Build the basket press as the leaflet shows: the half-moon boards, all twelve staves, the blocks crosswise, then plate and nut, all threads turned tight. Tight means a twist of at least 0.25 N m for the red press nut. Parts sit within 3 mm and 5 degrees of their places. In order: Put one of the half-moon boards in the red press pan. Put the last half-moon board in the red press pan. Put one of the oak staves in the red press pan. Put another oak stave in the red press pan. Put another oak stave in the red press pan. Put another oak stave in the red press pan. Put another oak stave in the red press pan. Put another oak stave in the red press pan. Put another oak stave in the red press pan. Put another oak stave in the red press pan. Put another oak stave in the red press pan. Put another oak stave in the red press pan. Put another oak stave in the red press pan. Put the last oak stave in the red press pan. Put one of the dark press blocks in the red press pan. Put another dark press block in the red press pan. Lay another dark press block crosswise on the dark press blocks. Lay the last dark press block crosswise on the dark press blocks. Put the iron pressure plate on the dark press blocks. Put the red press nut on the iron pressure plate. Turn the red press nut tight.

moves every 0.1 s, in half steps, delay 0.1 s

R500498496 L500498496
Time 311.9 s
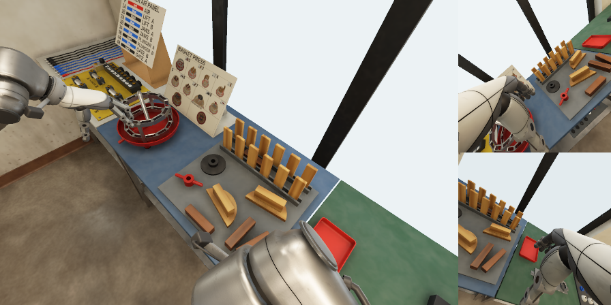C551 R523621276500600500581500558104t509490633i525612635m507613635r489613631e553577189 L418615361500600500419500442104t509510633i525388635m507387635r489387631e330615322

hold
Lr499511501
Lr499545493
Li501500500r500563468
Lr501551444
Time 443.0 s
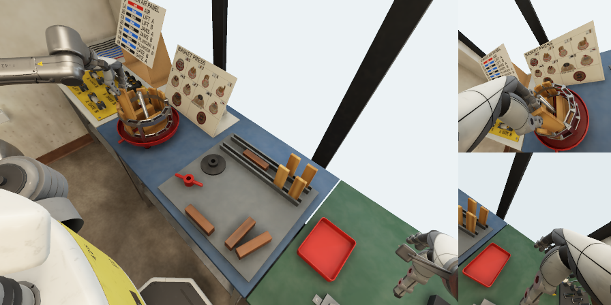C551 R593621276500600500572500570104t509490633i525612635m507613635r489613631e569575172 L405624422501600499478500402007t516464634i526441635m507440635r489454560e324572345

L500558498t499484495
L500570498t499484495
L498580498t499484495
L500578498t499484495
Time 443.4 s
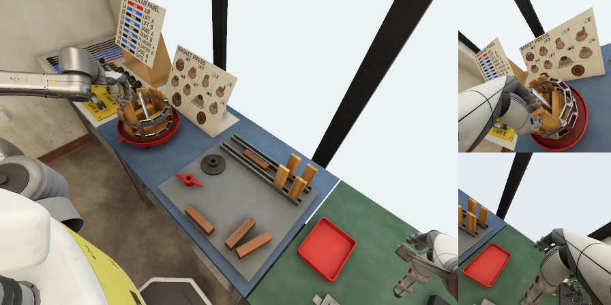C551 R593621276500600500572500570104t509490633i525612635m507613635r489613631e569575172 L405638422501600499478499402007t516463634i526440636m507440635r489454560e325572347

L500566498t499484495
L500550498t499484495
L498540498t499484495
L498532498t499484495e505508512
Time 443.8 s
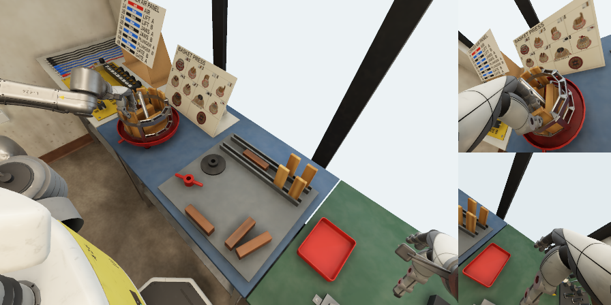C551 R593621276500600500572500570104t509490633i525612635m507613635r489613631e569575172 L405651422501600499478499402007t516464634i526440636m507440635r489454560e327571350

L498520498t499484495e502508508
Lt499484495
Lt499483494
Lt499483494
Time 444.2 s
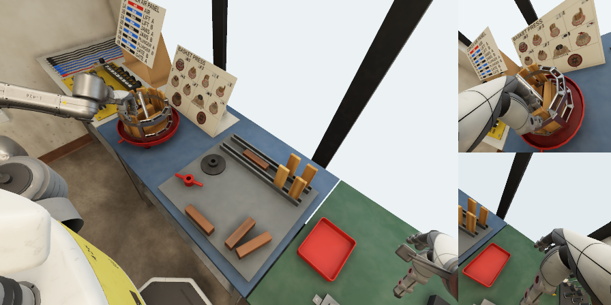C551 R593621276500600500572500570104t509490633i525612635m507613635r489613631e569576172 L405655422501600499478500402007t516464634i526441636m507440635r489454560e328572352

Lt499488496i498506498m499505498
Lt500496499i499502499m500502499
L498498500t500501500i501500500m500499500
L498494498i500499500
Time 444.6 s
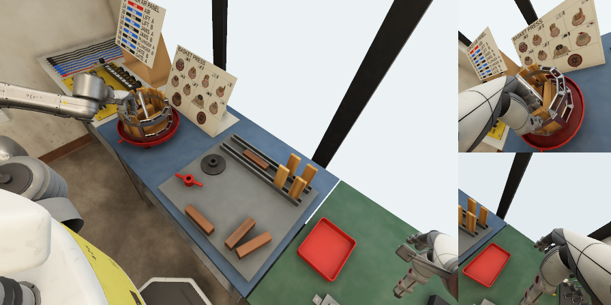C551 R593621276500600500572500570104t509490633i525612635m507613635r489613631e569576172 L405655422501600499478500402009t516464634i526440636m507440635r489454560e328572352

L498490498i500499500m500499500
L500470498t500501500i500499500m500499500
L506448496t500503500i500497500m500497500
L527438486502504500500t499506500i500492500m500492500r500501503
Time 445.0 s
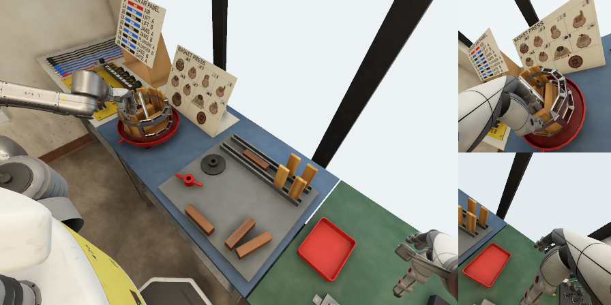C551 R593621276500600500572500570104t509490633i525612635m507613635r489613631e569576172 L405651422501600499478500402012t516466634i526438636m507438635r489454560e327572351

L553444477500506500500t499508500i500488500m500489500r500502506
L580466467500510500500t499508500i499488500m500489500r500503507
L600492460500512500500r500501506
L608506457500512500500t500501500r500500505
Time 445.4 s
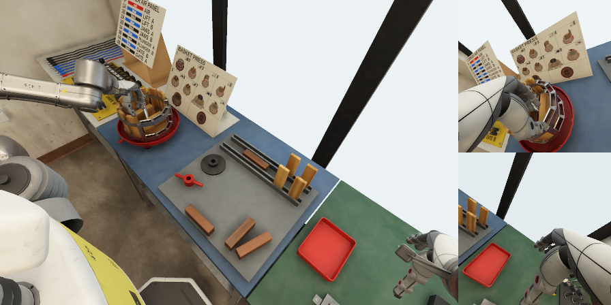C551 R593621276500600500572500569104t509490633i525612635m507613635r489613631e569576172 L418642417501600500473500404034t514475634i526425636m507426635r489457567e329571353

L608508457500510500500
L605506455500512500500r500500502
L605504455500512500500
L607506455500512498500e593492572
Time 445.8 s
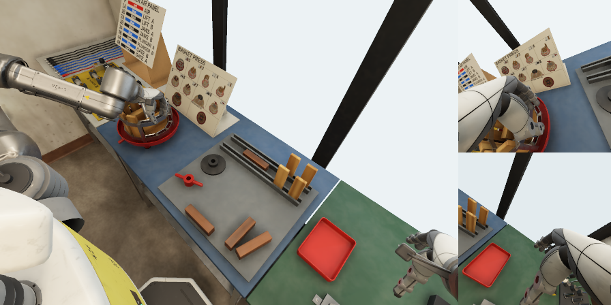C551 R593621276500600500572500570104t509490633i525612635m507613635r489613631e569576172 L441644408500600500465500406035t514475634i525423636m507424635r489456571e343570369

L608506457500512498500e602490568
L606506457500512500500e608492561
L605508455500512500500e612496555
L605506455500512498500e615496547
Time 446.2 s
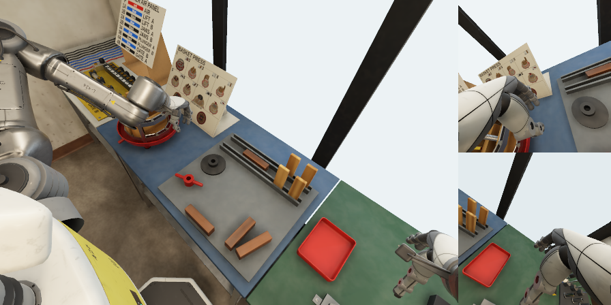C551 R593621276500600500572500569104t509490633i525612635m507613635r489613631e569575171 L463646399500600500457500410035t514475634i525423636m507424635r489456571e363568383

L605506455500512498500
L606506457500512500500
L605506455500512500500
L606506457502512498500e619502515
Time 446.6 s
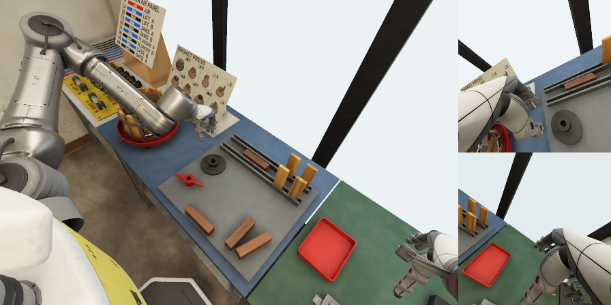C551 R593621276500600500572500569104t509490633i525612635m507613635r489613631e569575171 L483647391500600500451500413035t514475634i525423636m507424635r489456571e388568392

L606504457502512498500e617502507
L606504457500512498500e616504499
L603506455500512498500e612508493
L604506457500512498500e607510487
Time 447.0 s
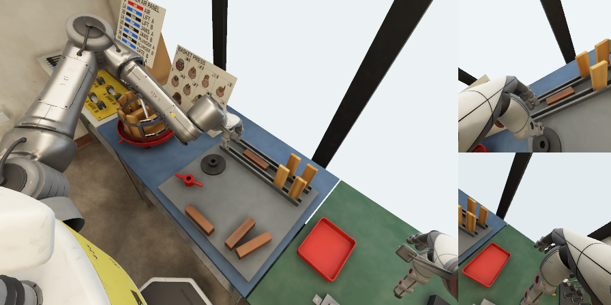C551 R593621276500600500572500569104t509490633i525612635m507613635r489613631e569575171 L509649381500600500443500418035t514475634i525423636m507424635r489456571e413568393

L604506457500512498500e607514481
L604504459502512498500e605516475
L604506459502512498500e602516470
L604506459500512498500
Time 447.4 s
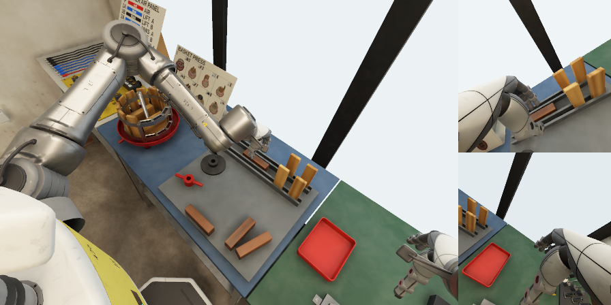C551 R593621276500600500572500569104t509490633i525612635m507613635r489613631e569575171 L532651372500600500436500423035t514475634i525423636m507424635r489456571e435570390

L600504460500510498500
L584504467500510498500
L563502476500508498500
L531500488
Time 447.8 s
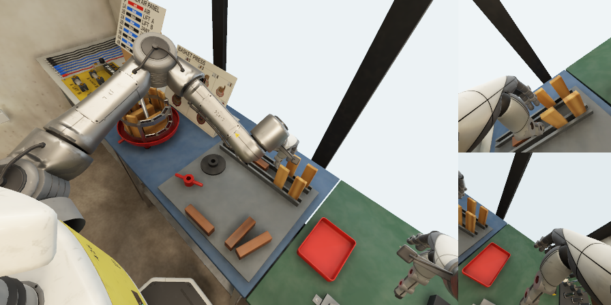C551 R594621276500600500572500569104t509490633i525612635m507613635r489613631e569575171 L552652364500600500430500429035t514475634i525423636m507424635r489456571e454573382

hold
L496498502
hold
L496502500t500498500i500503500m500502500
